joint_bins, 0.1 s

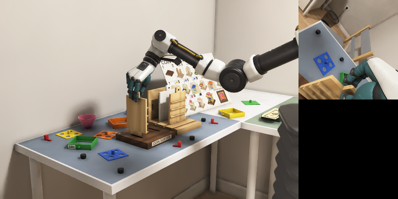R joints 54 22 66 48 -92 -69, 643 -336 182, 24 -9 -97, 45 89 3, 4, tips 15 38 124, 24 57 125, 7 56 125, -10 43 56, -22 42 51. Torso joints 343. Base. Camera 339 992 516, 18 -95 -24, -98 -19 -1

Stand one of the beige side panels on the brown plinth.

128 128 128 128 128 128 0 128 128 128 128 128 128 128 128 128 128 128 128 128 128 128 128 128 128 128
